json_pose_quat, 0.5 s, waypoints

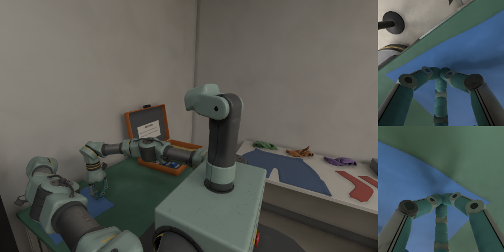R 657 -87 33, -4 1 -100, -100 7 4, 0, tips 0 -6 147, 7 5 147, -7 5 147. L 672 94 32, -3 0 -100, 100 -7 -3, 0, tips 0 6 147, 7 -5 147, -7 -4 147. Base. Camera -71 339 622, 46 -84 -28, -87 -48 4
{"right": {"position": [0.657, -0.087, 0.033], "rotation": [0.012, 0.682, -0.731, -0.017], "gripper": 0.000, "thumb": [0.000, -0.006, 0.147], "index": [0.007, 0.005, 0.147], "middle": [-0.007, 0.005, 0.147]}, "left": {"position": [0.672, 0.094, 0.032], "rotation": [0.011, -0.731, -0.682, 0.009], "gripper": 0.000, "thumb": [0.000, 0.006, 0.147], "index": [0.007, -0.005, 0.147], "middle": [-0.007, -0.004, 0.147]}, "base": [0.000, 0.000, 0.000]}

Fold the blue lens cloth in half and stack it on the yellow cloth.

{"right": {"position": [0.659, -0.087, 0.030], "rotation": [0.011, 0.685, -0.728, -0.016], "thumb": [0.000, -0.001, 0.145], "index": [0.002, 0.001, 0.144], "middle": [-0.001, 0.001, 0.144]}, "left": {"position": [0.672, 0.094, 0.029], "rotation": [0.010, -0.730, -0.683, 0.009], "thumb": [0.000, 0.002, 0.145], "index": [0.001, -0.001, 0.145], "middle": [-0.003, -0.002, 0.144]}}
